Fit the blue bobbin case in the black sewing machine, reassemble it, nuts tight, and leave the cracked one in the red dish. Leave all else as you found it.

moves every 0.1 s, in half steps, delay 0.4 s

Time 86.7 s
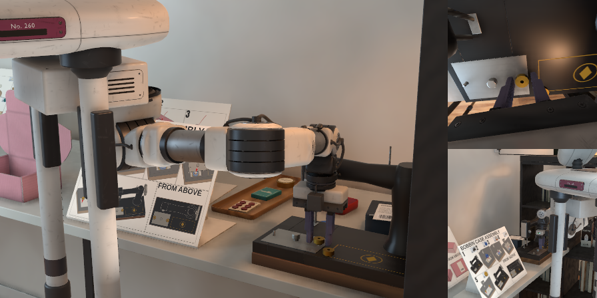C514 R550645605500600500586500448032e512570525

R500500500500618500500
R500498500500594500468
R500498500502550500500
hold
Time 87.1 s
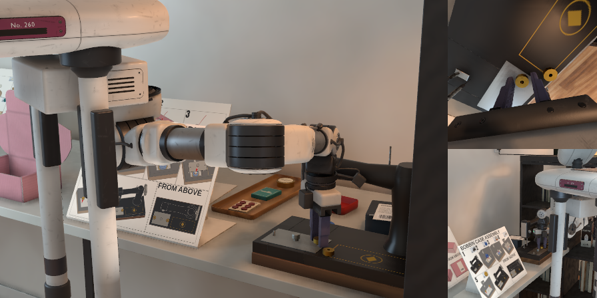C514 R550645605500600500519500402032e512568525

hold
hold
hold
R500500500498476500500e502494502
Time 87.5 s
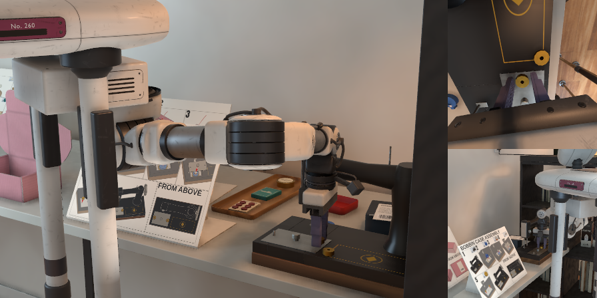C514 R550645605500600500457500410032e511567525

R500500500498432500500
R500498500498396500500e500504498
R500498500498382500500
R498496500498382500500e498504496
